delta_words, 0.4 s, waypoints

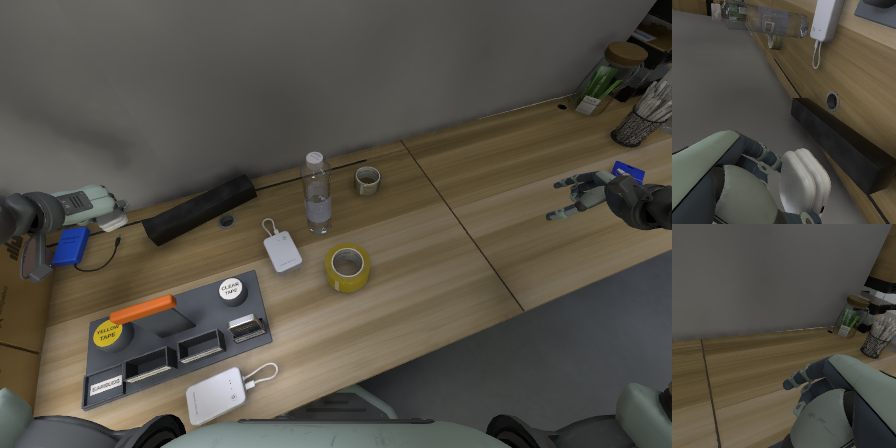R 404 439 349, -50 82 29, 50 1 86, 48, tips 12 -2 105, 12 81 105, 5 37 62, -9 34 55. L -444 486 354, -34 82 47, -81 0 -59, 27, tips 13 -12 104, 13 -66 105, 5 -38 53, -8 -35 47. Base. Head 0 56. Camera 1424, 0 83 56, 100 0 0

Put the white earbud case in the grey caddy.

R down 1 away 1 close 1t500500500i500500500m500499499r500500500 L away 1 tipaway 0 close 15t501488498i501513498m500500500r500500500 B490407624 E500499
